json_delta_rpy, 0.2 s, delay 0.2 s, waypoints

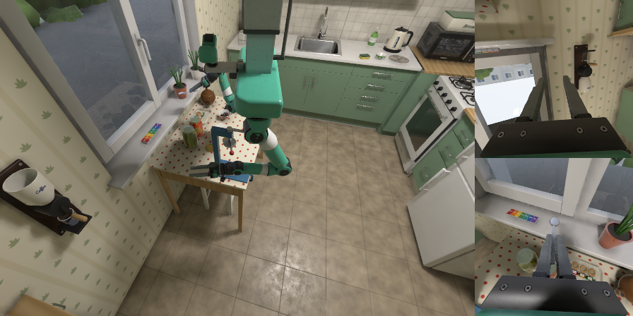R 434 -396 393, 85 11 -52, 10 -99 -3, 8. L 318 228 285, 99 8 -10, -8 100 0, 38. Base. Camera 35 907 1174, 4 -66 -75, -100 -6 0

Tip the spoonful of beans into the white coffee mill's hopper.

{"right": {"position": {"x": -110.4, "y": -85.6, "z": -118.8}, "rotation": {"roll": -0.8, "pitch": 5.5, "yaw": -15.3}, "grip": 0.00}, "left": {"position": {"x": -0.1, "y": 0.1, "z": 0.0}, "rotation": {"roll": 0.3, "pitch": 0.3, "yaw": 0.4}}, "base": {"forward": 0.1, "left": 0.3, "turn_left": 0.0}}
